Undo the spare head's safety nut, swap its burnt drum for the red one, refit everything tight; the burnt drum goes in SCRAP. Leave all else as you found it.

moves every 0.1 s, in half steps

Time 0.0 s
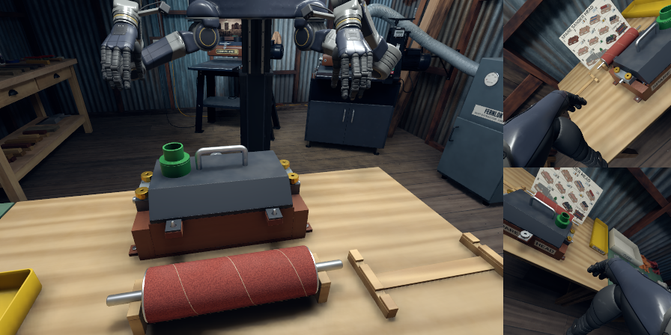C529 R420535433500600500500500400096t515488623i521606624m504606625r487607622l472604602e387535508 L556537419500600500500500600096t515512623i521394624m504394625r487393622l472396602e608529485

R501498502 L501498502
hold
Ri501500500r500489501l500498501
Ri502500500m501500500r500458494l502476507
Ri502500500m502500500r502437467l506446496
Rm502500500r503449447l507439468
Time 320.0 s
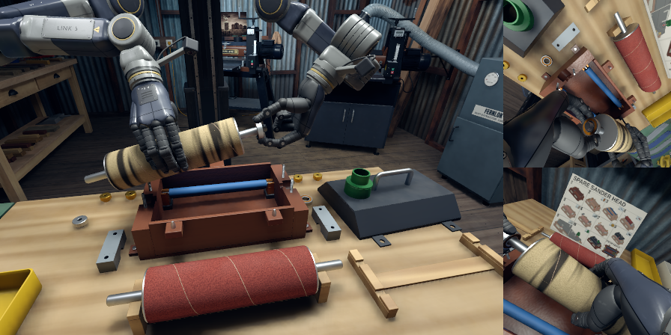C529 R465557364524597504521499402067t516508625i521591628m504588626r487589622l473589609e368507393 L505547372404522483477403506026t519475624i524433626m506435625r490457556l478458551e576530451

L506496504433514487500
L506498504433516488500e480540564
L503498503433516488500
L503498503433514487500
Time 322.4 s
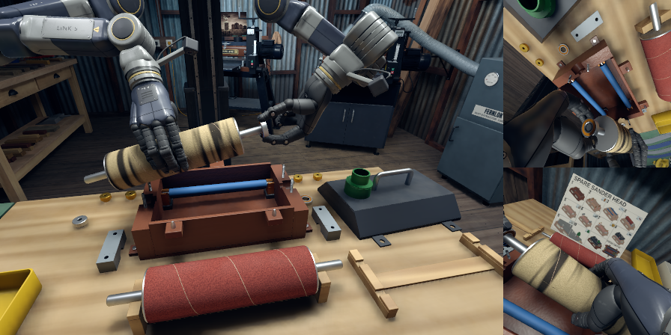C529 R465557364524597505522499402067t516508625i521591628m505588626r487589622l473589609e367507393 L508547372404522483485407465027t513475624i524434625m507433626r490457556l478458551e577527446

Rt502553484i499486501r501492500l500497501 L504496505568486511500
L504496505567484512500
L504498505558486511500e493480466
L504498505544490509500e503468472
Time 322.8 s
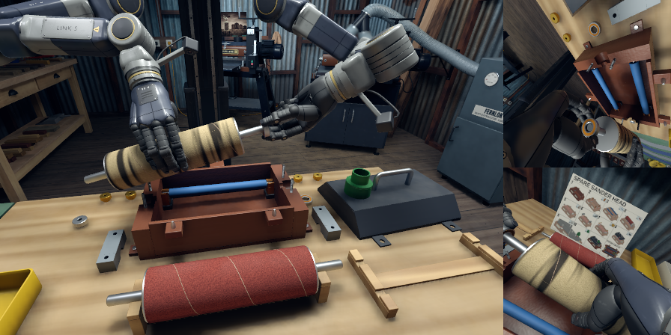C529 R465557364524597505522499402067t515508625i521591628m504588626r488589622l473589609e368507393 L508546372404522483497431427027t514475624i524434626m507433626r490457556l478458551e575523437

L504498505510498502500
L504496505473506494500
L504496505450512492500e515500528
L504496505438514489500
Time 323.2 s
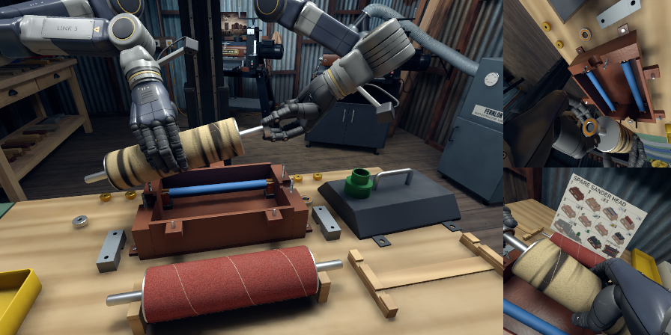C529 R465557364524597505521499402067t516508625i521591628m504588626r488589622l473589609e368507393 L508546372404522483491417445027t519476625i524434626m507435625r490457556l478458551e577521439

L506498504433514488500
L506498504433514488500t499468488m499513494
L506496504433514488500
L506496504433516487500
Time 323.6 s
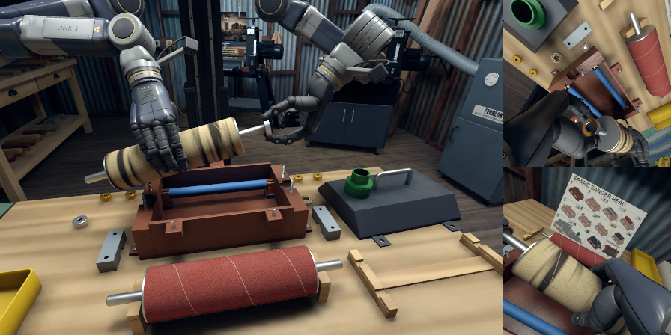C529 R465557364524597504521499402067t515508625i520591628m504588626r488589622l473589609e368507393 L509546372404522483479402493027t518475624i524433626m506435625r490457556l478458551e579526450

L506498504433516487500
L504498505433514488500
L502496504433514488500
L502496504433514488500
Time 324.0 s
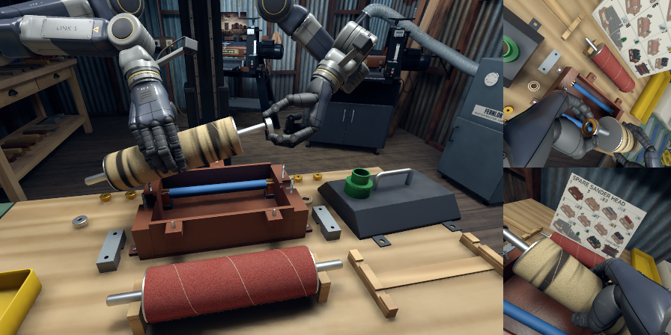C529 R465557364524597504521499402067t515508625i520591628m504589626r487589622l472589609e367507393 L510546373404522483472414544027t516475624i524433626m506434625r490457556l478458551e575535463

L500498504433514488500t500469489e460546562
L500498504435514488500
L502498504445514490500
Rt501552484i500485501l502497501 L502498504456510491500
